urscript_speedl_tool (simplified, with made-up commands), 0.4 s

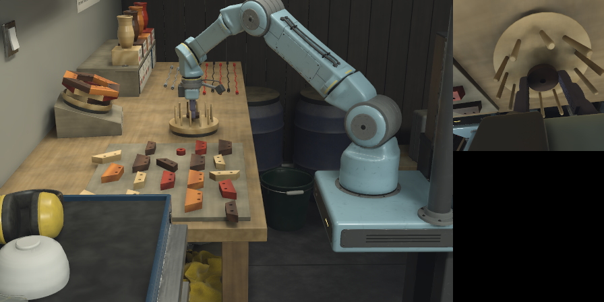R -109 541 1841, 1 100 0, -1 0 100, 43. Camera 603, 0 34 94, 100 0 0

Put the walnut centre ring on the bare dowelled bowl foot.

speedl(in_tool([0.000, 0.000, 0.026, 0.00, 0.00, 0.00]), a=5)
rq_move(136)
